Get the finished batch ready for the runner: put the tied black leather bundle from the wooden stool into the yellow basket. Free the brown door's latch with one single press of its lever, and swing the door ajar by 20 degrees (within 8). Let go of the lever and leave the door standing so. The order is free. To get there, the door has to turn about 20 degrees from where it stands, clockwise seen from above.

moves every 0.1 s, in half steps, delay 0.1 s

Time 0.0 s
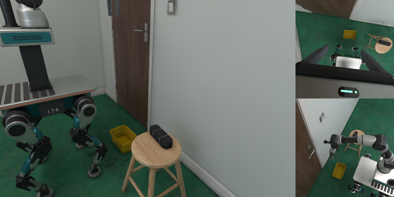C526 R435499602500600500556500417128e376403542

hold
R500502500
R500510500e500510500
R500520500e500520500
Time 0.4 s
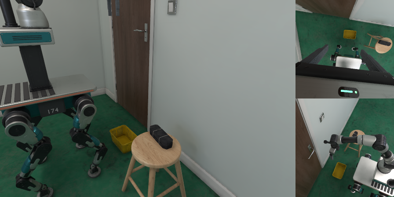C526 R435500602500600500556500417128e376404542

R500532500e500532500
R500540500e500540500
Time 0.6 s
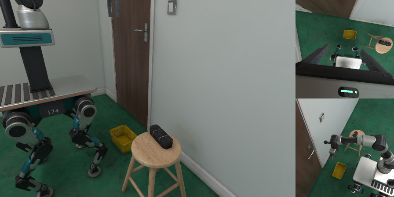C526 R435502602500600500556500417128e376405542

R500550500e500548500
R500560500e501552502
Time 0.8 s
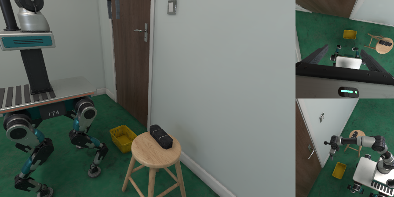C526 R435505602500600500556500417128e376408542

R500560500e501552502
R500556500e501550502
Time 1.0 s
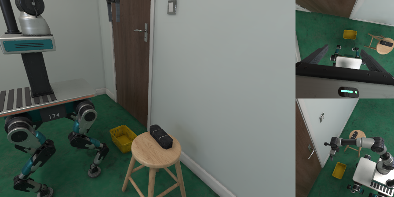C526 R435511602500600500556500417128e376413542

R500550500e500550500
R500550500e500550500
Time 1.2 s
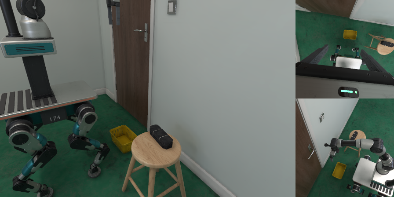C526 R435516602500600500556500417128e376417543

R500548500e500550500
R500550500e500550500
